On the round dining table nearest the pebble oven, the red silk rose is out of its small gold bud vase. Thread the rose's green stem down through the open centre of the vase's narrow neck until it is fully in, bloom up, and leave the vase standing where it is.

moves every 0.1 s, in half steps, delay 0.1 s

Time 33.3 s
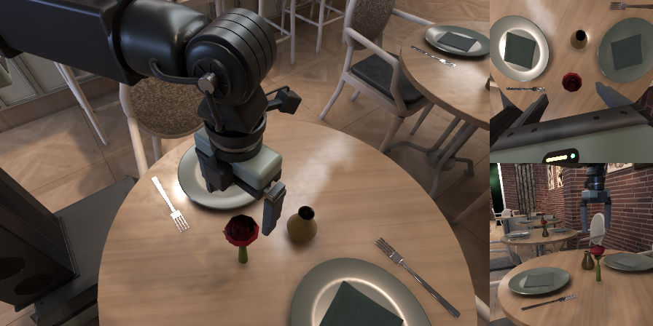C551 R497602308500600501575500434110e474535318

hold
hold
hold
R500510500e500510500
R500524500e500526500
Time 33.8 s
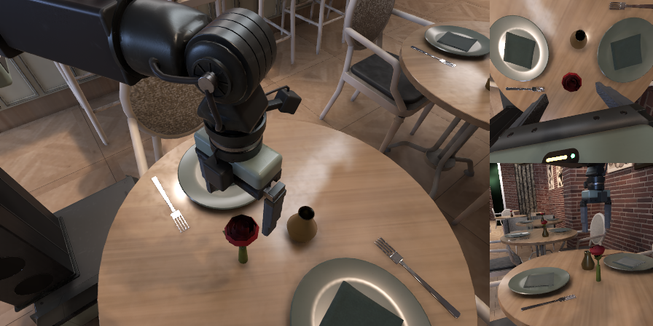C551 R497602308500600500575500434110e474535318

R500542500e500538500
R500554500e500546500
R500560500e500548500
R500560500e500546500
R500558500e500546500
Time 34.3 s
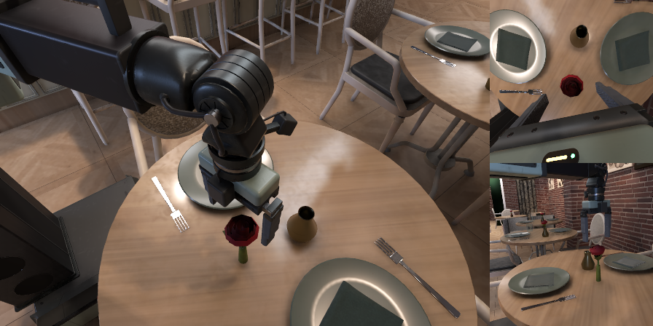C551 R497612308500600500575500434110e474544318

R500558500e500546500
R500558500e500546500
R500550500e500546500
R500534500e500534500
hold
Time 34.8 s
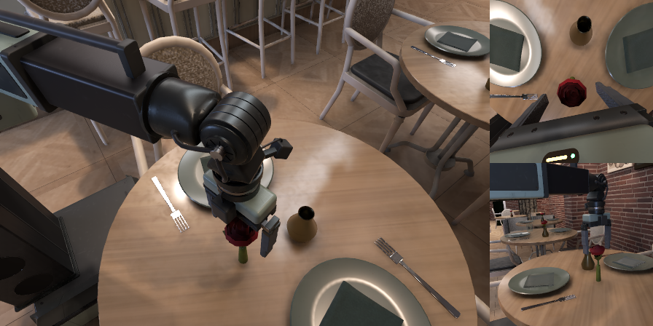C551 R497625308500600500575500434110e474557318

hold
hold
hold
hold
R500500500500500500460
